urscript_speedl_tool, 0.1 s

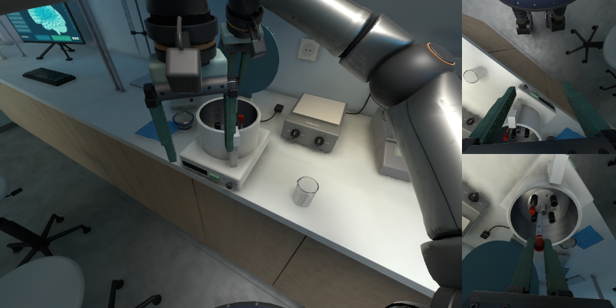R 12 216 491, -8 93 35, -98 0 -21, 15. L -48 208 223, 0 100 0, -97 0 -26, 80. Camera 514, 0 70 71, 100 0 0

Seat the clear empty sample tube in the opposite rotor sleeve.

speedl(in_tool([-0.116, 0.122, 0.130, 0.06, -0.08, 0.20]), a=5) # right
rq_move(216) # right
speedl(in_tool([0.000, 0.000, 0.000, 0.00, 0.00, 0.00]), a=5) # left
rq_move(0) # left
